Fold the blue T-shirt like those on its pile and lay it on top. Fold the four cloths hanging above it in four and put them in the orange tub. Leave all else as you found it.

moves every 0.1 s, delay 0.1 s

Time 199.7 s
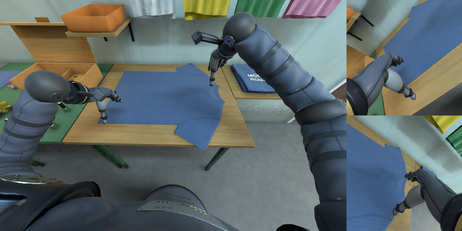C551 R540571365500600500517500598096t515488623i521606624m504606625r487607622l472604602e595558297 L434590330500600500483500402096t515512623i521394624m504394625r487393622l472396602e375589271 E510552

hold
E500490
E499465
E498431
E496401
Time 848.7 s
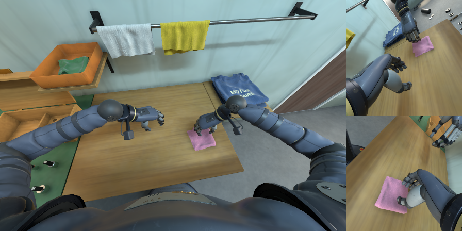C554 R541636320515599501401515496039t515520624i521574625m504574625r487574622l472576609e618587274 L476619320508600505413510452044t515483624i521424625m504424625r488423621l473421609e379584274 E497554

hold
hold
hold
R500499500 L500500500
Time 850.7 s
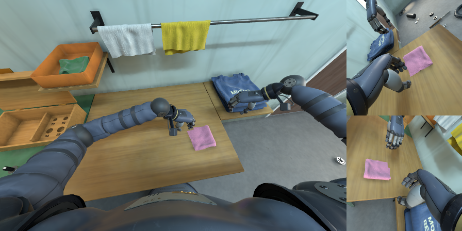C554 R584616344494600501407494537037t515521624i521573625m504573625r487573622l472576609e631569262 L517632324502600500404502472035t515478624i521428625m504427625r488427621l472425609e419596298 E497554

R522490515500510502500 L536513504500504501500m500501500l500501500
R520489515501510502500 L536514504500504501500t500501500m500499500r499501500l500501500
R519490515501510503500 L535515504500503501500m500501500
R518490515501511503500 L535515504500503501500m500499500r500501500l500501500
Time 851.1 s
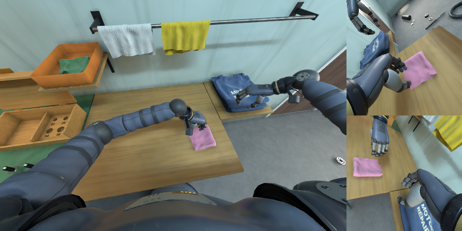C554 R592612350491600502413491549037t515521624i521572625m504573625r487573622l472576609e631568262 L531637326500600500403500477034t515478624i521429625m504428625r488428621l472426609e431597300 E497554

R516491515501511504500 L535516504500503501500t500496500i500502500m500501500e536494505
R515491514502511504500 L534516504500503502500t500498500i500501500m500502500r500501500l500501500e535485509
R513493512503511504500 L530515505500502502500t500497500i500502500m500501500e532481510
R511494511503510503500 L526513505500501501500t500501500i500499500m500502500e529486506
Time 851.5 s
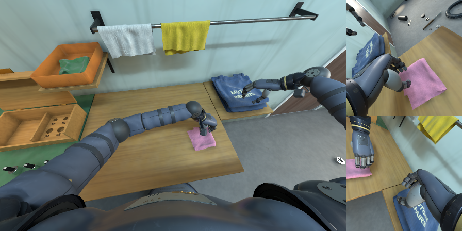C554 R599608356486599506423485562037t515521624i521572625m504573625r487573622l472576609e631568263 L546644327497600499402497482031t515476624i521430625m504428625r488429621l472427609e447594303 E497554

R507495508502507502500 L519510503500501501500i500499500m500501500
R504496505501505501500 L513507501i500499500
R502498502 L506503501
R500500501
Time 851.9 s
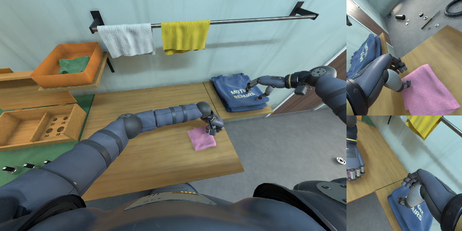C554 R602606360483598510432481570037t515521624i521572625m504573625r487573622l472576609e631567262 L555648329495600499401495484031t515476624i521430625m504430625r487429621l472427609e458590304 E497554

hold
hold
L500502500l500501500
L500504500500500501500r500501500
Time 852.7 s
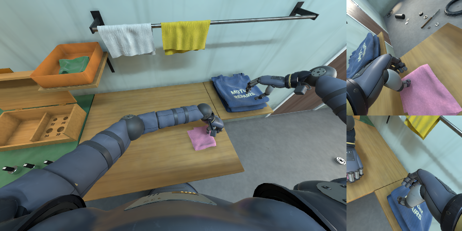C554 R603606360483598511432481571037t515521624i521572625m504573625r487573622l472576609e631568262 L555652329494600499402494483027t515474624i521432625m504431625r487430621l472428609e460592302 E497554

L499508500
L499508500
L500508500
L500507500
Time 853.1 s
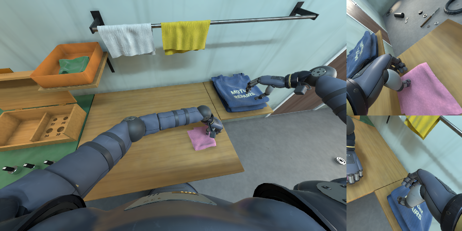C554 R603606360483598511432481571037t515521624i521572625m504573625r487573622l472576609e631567262 L555656329493600499402493483027t515474624i521432625m504432625r487431621l472428609e461593301 E497554

L500505500
L500503500
hold
hold
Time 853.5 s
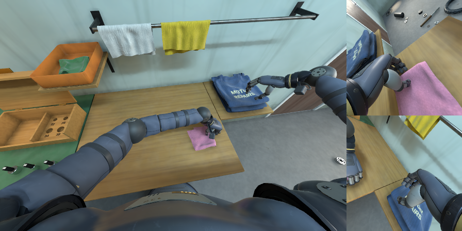C554 R603606360483598511432481571037t515521624i521572625m504573625r487573622l472576609e631567262 L555658329493600499402493483028t515475624i521432625m504432625r487431621l472428609e461594301 E497554

L499500499r500503500l500503500
L498500499t500496499i500502499m500501500r500506500l501507500
Lt501490498i500505499m500502500
L498500500t501490498i500505499m500502499
L498500500t501488497i500506499m500503499l500501500
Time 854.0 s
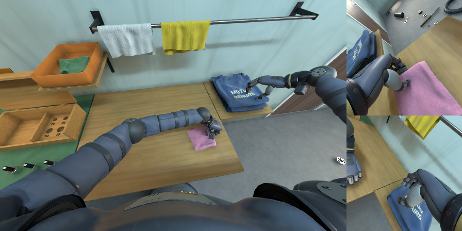C554 R603606360483598511432481571037t515521624i521572625m504573625r487573622l472576609e631568262 L555658329493600499402493484023t515471623i521434625m504433625r487436621l473434609e460594301 E497554

L498500500t499501502i500502501m500504501r500502500l500502500
L498500500t499503502m500503501
L497500500t499503502i500501501m500504501r500504500l500503500
Lt500502501i500499500m500501500r500504500l500504500
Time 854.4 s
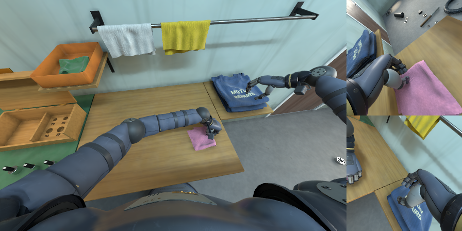C554 R603606360483598511432481571037t515521624i521572625m504573625r487573622l472576609e631568262 L554658329493600499402493484013t515466624i521438625m504436625r487438621l473437609e460594301 E497554

L498500499t500495499i500503499m500502499r500504500l500504500
L498501499t500499500i500503500m500504500l500502500
L498501499t500498500i500501500m500501500r500502500l500502500
Lt501492498i500504499m500503499r500502500
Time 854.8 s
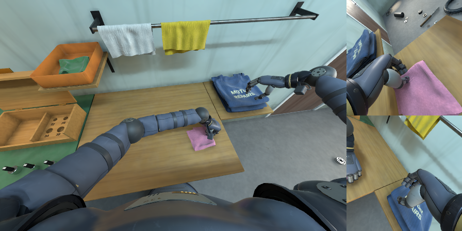C554 R603606360483598511432481571037t515521624i521572625m504573625r487573622l472576609e631567262 L553658329493600499402493483008t515464624i521441625m504440625r487443621l473441609e458594301 E497554

Lt502485495i500508497m500504498r500502500l500502500
Lt502486495r500502500
Lm500504499
L499500500l500501500
Lt501488496
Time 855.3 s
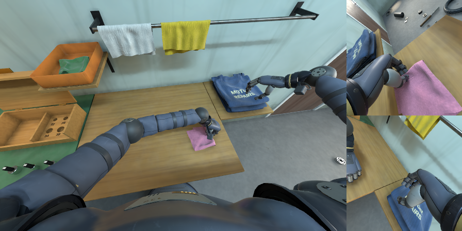C554 R603606360483598511432481571037t515521624i521572625m504573625r487573622l472576609e631568262 L553658328493600499402493484002t516460623i521442624m504442625r487444622l472443609e458594301 E497554

Li499507498r500502500l500501500
hold
Lt501488495i499508497m500504498l500501500
Li500509497
Ll500501500
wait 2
L499496500
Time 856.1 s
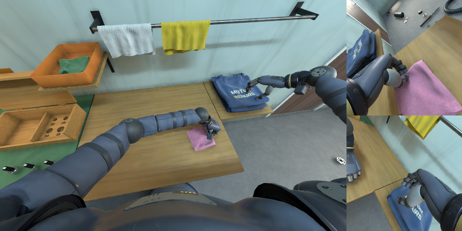C554 R603606360483598511432481571037t515521624i521572625m504573625r487573622l472576609e631568262 L553658328493600499402493484002t515459623i521442625m504442624r487446622l472445609e458594301 E497554

L497490500
L494484499
L492481498
L490480498500500499500e484492507
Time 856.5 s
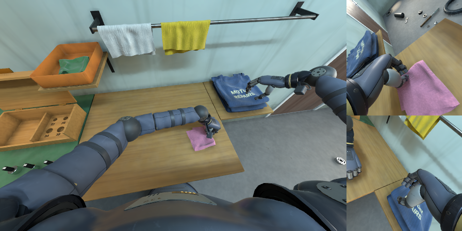C554 R603606360483598511432481571037t515521624i521572625m504573625r487573622l472576609e631568262 L551652328493600499402493483001t515459623i521442625m504443624r487446622l472445609e454593303 E497554

L489479498500500498500
L488480498500500498500
L487481498500500498500
L487481498500500497500
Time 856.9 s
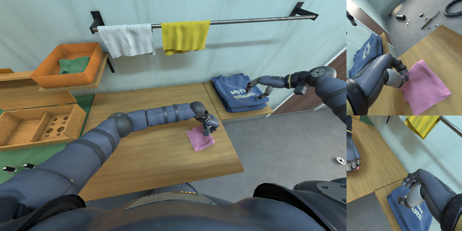C554 R603606360483598511432481571037t515521624i521572625m504573625r487573622l472576609e631568262 L546643327496600500401496483001t515459623i521442625m504443624r487446622l472445609e446590306 E497554

L488480498500499497500
L487481498501498498500
L487481498501498497500
L487481499500498497500
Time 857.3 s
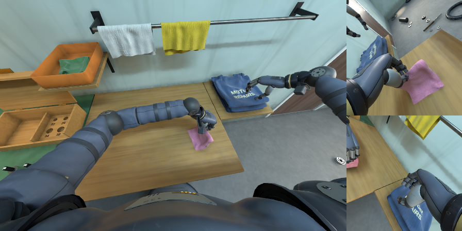C554 R603606360483598511432481571037t515521624i521572625m504573625r487573622l472576609e631568262 L541636327500600501402500481001t515459623i521442625m504443624r487446622l472445609e440589306 E497554

L486482499500497497500
L485482499500496497500
L485483499500496498500
L484484500501495498500
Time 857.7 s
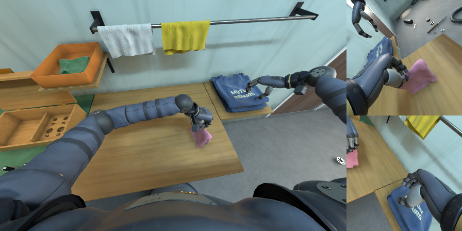C554 R603606360483598511432481571037t515521624i521572625m504573625r487573622l472576609e631568262 L535628326505600501403505477001t515459623i521442625m504443624r487446622l472445609e432588306 E497554

L483484500501494498500e481495499
L482485501500493498500e481494499
L482486502500493498500
L483489502500493499500
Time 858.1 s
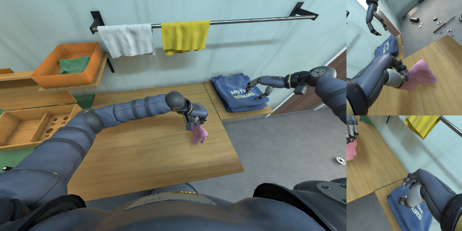C554 R603606360483598511432481571037t515521624i521572625m504573625r487573622l472576609e631568262 L528621327508600503406508468001t515459623i521442625m504443624r487446622l472445609e424586306 E497554

L485491502501493499500
L489493502500494499500
L493495501500496500500
L496498501500498500500
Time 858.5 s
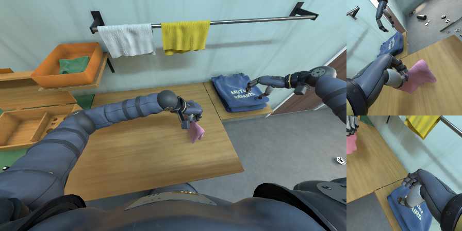C554 R603606360483598511432481571037t515521624i521572625m504573625r487573622l472576609e631568262 L522617328509600504410510459001t515459623i521442625m504443624r487446622l472445609e417586304 E497554

hold
L500500500
hold
hold
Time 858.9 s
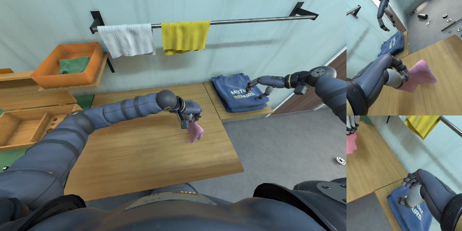C554 R603606360483598511432481571037t515521624i521572625m504573625r487573622l472576609e631568262 L522617328509599504410510458001t515459623i521442625m504443624r487446622l472445609e417586304 E497554

hold
hold
hold
hold
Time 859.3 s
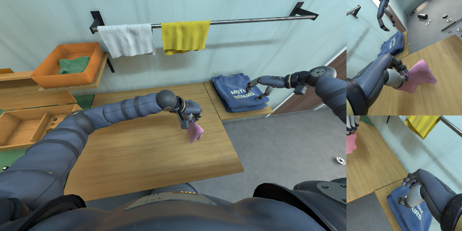C554 R603606360483598511432481571037t515521624i521572625m504573625r487573622l472576609e631568262 L522617328509599504410510458001t515459623i521442625m504443624r487446622l472445609e417586304 E497554

hold
hold
hold
hold
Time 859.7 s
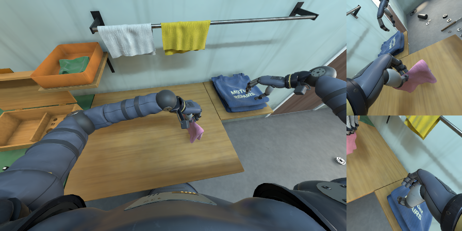C554 R603606360483598511432481571037t515521624i521572625m504573625r487573622l472576609e631568262 L522617328509599504410510458001t515459623i521442625m504443624r487446622l472445609e417586304 E497554

hold
B500500503
B500500514
B500500532
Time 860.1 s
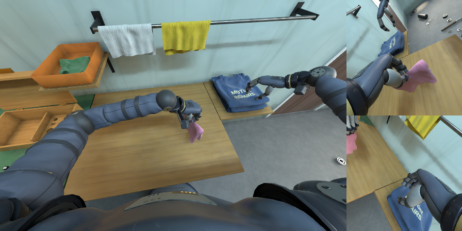C554 R603606360483598511432480571037t515521624i521572625m504573625r487573622l472576609e631568262 L522617328509600504410510458001t515459623i521442625m504443624r487446622l472445609e417586304 E497554

R498499501 B500500544
R496499501500500500500 L497500501 B500500543
B500500529
R501500499
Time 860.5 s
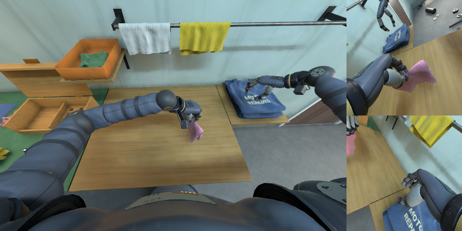C554 R602606360483598511432481571037t515521624i521572625m504573625r487573622l472576609e632568260 L522617328509599504410510458001t515459623i521442625m504443624r487446622l472445609e419585305 E497554

R505500498 L503499498
hold
hold
hold
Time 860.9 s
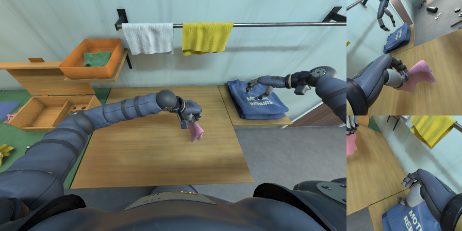C554 R603606360483598511432480571037t515521624i521572625m504573625r487573622l472576609e630568262 L521617328509600504410510458001t515459623i521442625m504443624r487446622l472445609e416586304 E497554

hold
hold
R500500499
hold
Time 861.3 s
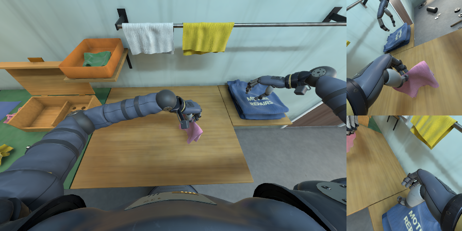C554 R603606360483598511432480571037t515521624i521572625m504573625r487573622l472576609e631568262 L522617328509599504410510458001t515459623i521442625m504443624r487446622l472445609e417586304 E497554

L500500500
L499500500
L498499500
L493498502500498500500
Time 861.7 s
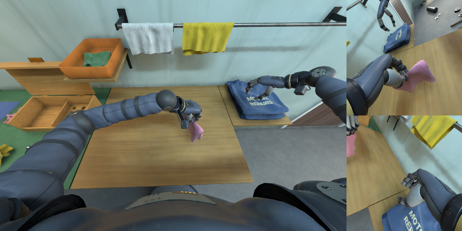C554 R603606360483598511432480571037t515521624i521572625m504573625r487573622l472576609e631567262 L521617328509599504410510458001t515459623i521442625m504443624r487446622l472445609e417585304 E497554

L486496505500495500500
L477494508500493500500
L470492510500491500500
L467491511500490500500
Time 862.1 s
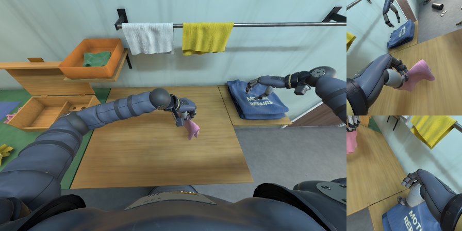C554 R603606360483598511432480571037t515521624i521572625m504573625r487573622l472576609e631567262 L514615330509599505413510451001t515459623i521442625m504443624r487446622l472445609e412585303 E497554

L467490511500489500500
L468488510500489500500
L468488510500490500500
L469487510500490501500
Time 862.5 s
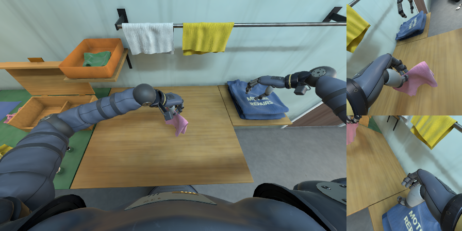C554 R603606360483598511432480571037t515521624i521572625m504573625r487573622l472576609e631567262 L498610336508599507424511436001t514459623i521442625m504443624r487446622l472445609e399582297 E497554

L469486509500490501500
L469485508500490500500
L469485507500490500500
L469483506500489500500e481486490
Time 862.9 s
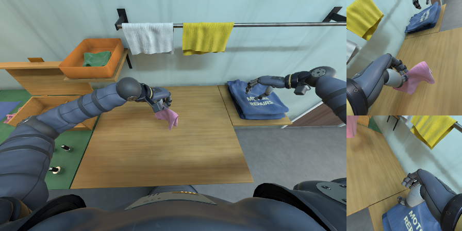C554 R603606360483598511432480571037t515521624i521572625m504573625r487573622l472576609e631567262 L485604340507599508434510425001t514459623i521442625m504443624r487446622l472445609e391578293 E497554

L469482505500489500500
L470481505500490500500
L471481504499490500500
L472479504500489501500
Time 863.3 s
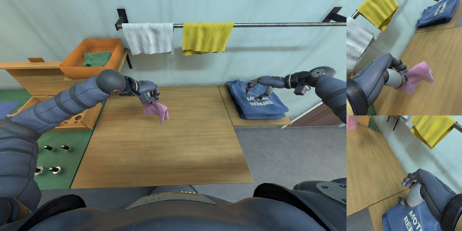C554 R603606360483598511432480571037t515521624i521572625m504573625r487573622l472576609e631568262 L473597342506599509445511417001t514459623i521442625m504443624r487446622l472445609e385574289 E497554

L473478503500489501500
L473477502500490500500
L474476502500490500500
L474476503500490500500
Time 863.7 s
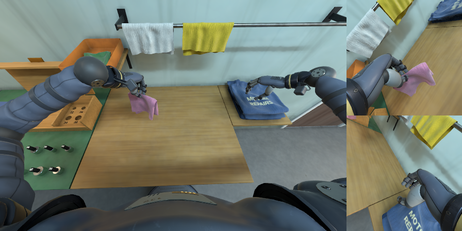C554 R603606360483598511432480571037t515521624i521572625m504573625r487573622l472576609e631568262 L460586343504599510461510409001t514459623i521442625m504443624r487446622l472445609e378567285 E497554

L474475503500491500500
L474475503500491500500
L475475502499491500500
L475475502499491500500
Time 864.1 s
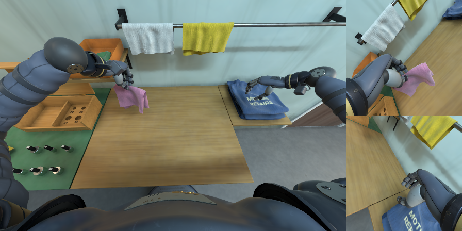C554 R603606360483598511432480571037t515521624i521572625m504573625r487573622l472576609e631567262 L449575344503599510474510404001t514459623i521442625m504443624r487446622l472445609e375561281 E497554

L475475502500492501500
L475475503500492501500
L475475503500492500500e495484494
L476474502500493500500
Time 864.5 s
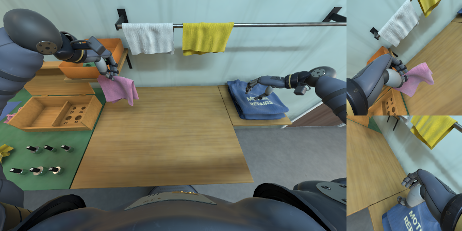C554 R603606360483598511432480571037t515521624i521572625m504573625r487573622l472576609e631568262 L439566345502600510484510402001t514459623i521442625m504443624r487445622l472445609e373557280 E497555

L476474501500494500500
L477474502500494500500
L477473502500493500500
L477473502500494501500
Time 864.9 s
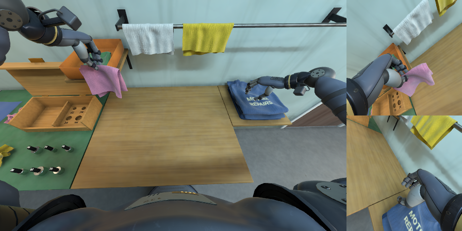C554 R603607360483598511432480571037t515521624i521572625m504573625r487573622l472576609e631568262 L428553346501600510496510401001t514459623i521442625m504443624r487445622l472445609e371551277 E497554

L477473502500494501500
L476473503500494500500
L475474504500494500500
L474477505500494500500
